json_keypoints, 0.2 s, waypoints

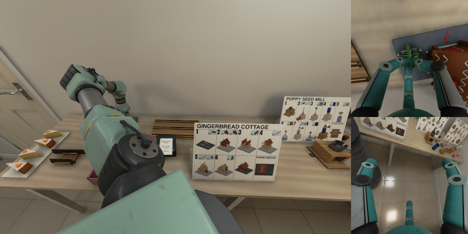R 234 -399 1253, 59 48 -65, 63 -78 0, 142, tips 0 -82 147, 71 41 147, -71 41 147. L 38 778 896, -9 -4 -100, -99 10 8, 2, tips 0 13 146, 8 -3 145, -3 -5 143. Base. Head 62 40. Camera 61 75 1445, 36 68 -64, 88 -47 0
{"right": {"points": [163.7, -456.2, 1331.0, 183.1, -335.9, 1252.8, 285.5, -461.6, 1252.9], "thumb": [0.0, -81.8, 146.7], "index": [70.7, 40.8, 146.7], "middle": [-70.7, 40.8, 146.7]}, "left": {"points": [47.9, 782.5, 1015.4, 26.4, 779.2, 896.9, 48.6, 777.0, 895.0], "thumb": [0.0, 12.7, 145.8], "index": [8.2, -3.1, 145.1], "middle": [-3.1, -5.2, 142.5]}, "base": [0.0, 0.0, 0.000], "head": [1.083, 0.700]}

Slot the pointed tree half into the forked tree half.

{"right": {"points": [163.5, -455.5, 1331.3, 182.9, -335.3, 1252.9, 285.3, -461.0, 1253.2]}, "left": {"points": [47.3, 783.0, 1014.3, 25.2, 779.7, 895.8, 48.4, 777.4, 893.9], "thumb": [0.0, -5.3, 135.8], "index": [0.2, 4.9, 140.1], "middle": [9.9, 9.8, 129.5]}}
